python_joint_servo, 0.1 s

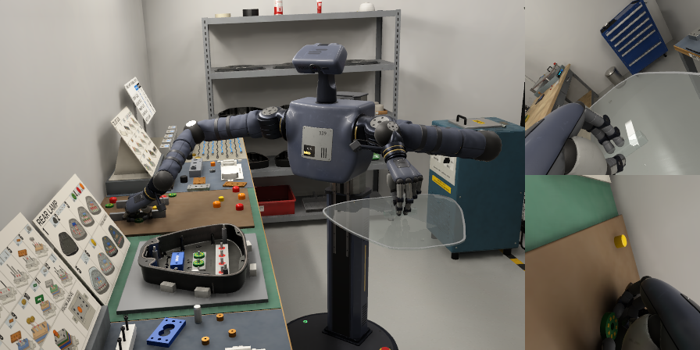R joints 70 70 -92 92 34 -81 64, 491 -567 10, -32 -42 -85, 79 -62 0, 17, tips 16 21 106, 18 63 107, 6 43 73, -10 40 65, -21 39 59. L joints 62 90 -48 133 52 -98 82, 429 446 233, 13 14 -98, -68 -71 -19, 7, tips 16 -35 124, 25 -58 125, 6 -57 126, -10 -43 56, -22 -42 51. Torso joints 702. Base. Camera 1667 956 734, -76 -59 -29, -60 80 -4
right.servo_j([1.223, 1.230, -1.613, 1.612, 0.597, -1.407, 1.114])
right.gripper.move(0.017)
right.move_thumb(0.016, 0.021, 0.106)
right.move_index(0.018, 0.063, 0.107)
right.move_middle(0.006, 0.043, 0.073)
right.move_ring(-0.010, 0.040, 0.065)
right.move_little(-0.021, 0.039, 0.059)
left.servo_j([1.091, 1.564, -0.833, 2.325, 0.903, -1.705, 1.434])
left.gripper.move(0.007)
left.move_thumb(0.016, -0.035, 0.124)
left.move_index(0.025, -0.058, 0.125)
left.move_middle(0.006, -0.057, 0.126)
left.move_ring(-0.010, -0.043, 0.056)
left.move_little(-0.022, -0.042, 0.051)
torso.move(0.702)
base.move(0.000, 0.000, 0.000)

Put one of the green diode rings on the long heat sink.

right.servo_j([1.219, 1.231, -1.613, 1.611, 0.603, -1.399, 1.117])
right.gripper.move(0.001)
right.move_thumb(0.016, 0.027, 0.104)
right.move_index(0.019, 0.056, 0.105)
right.move_middle(0.006, 0.043, 0.071)
right.move_ring(-0.010, 0.040, 0.063)
right.move_little(-0.020, 0.039, 0.056)
left.servo_j([1.094, 1.558, -0.829, 2.327, 0.903, -1.716, 1.432])
left.gripper.move(0.000)
left.move_thumb(0.018, -0.054, 0.117)
left.move_index(0.022, -0.049, 0.121)
left.move_middle(0.006, -0.048, 0.121)
left.move_ring(-0.010, -0.043, 0.055)
left.move_little(-0.021, -0.041, 0.052)
